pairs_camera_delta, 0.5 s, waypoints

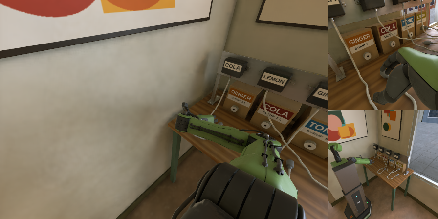R 227 50 765, 21 3 98, 98 2 -21, 54, tips 15 12 124, 23 81 126, 7 82 126, -10 41 66. Base. Head -46 40. Camera 631, 0 -76 -65

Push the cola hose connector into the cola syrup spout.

position x=+72 y=+13 z=+30 rotation rx=+2.0 ry=+14.5 rz=+13.6 grip=+1 thumb thumb_x=+0 thumb_y=+1 thumb_z=+0 index index_x=+0 index_y=+0 index_z=+0 middle middle_x=+0 middle_y=-1 middle_z=+0 ring ring_x=+0 ring_y=+0 ring_z=+0 | base forward=+0 left=+0 turn_left=+0.0 | head pan=+0.1 tilt=+0.0
